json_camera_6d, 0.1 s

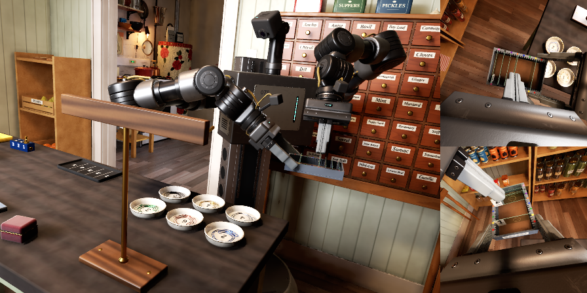R 184 31 786, 72 69 -8, -31 21 -93, 86. L 250 6 778, -21 96 -19, -95 -16 27, 0. Camera 378, 10 -96 -25
{"right": {"position": [0.184, 0.031, 0.786], "rotation": [0.625, -0.691, -0.362, -0.306, 0.210, -0.929], "gripper": 0.086}, "left": {"position": [0.250, 0.006, 0.778], "rotation": [-0.233, -0.237, -0.943, -0.949, -0.158, 0.274], "gripper": 0.000}}

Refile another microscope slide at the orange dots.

{"right": {"position": [0.184, 0.031, 0.785], "rotation": [0.623, -0.694, -0.362, -0.307, 0.209, -0.929], "gripper": 0.076}, "left": {"position": [0.249, 0.008, 0.779], "rotation": [-0.235, -0.227, -0.945, -0.949, -0.158, 0.274], "gripper": 0.003}}
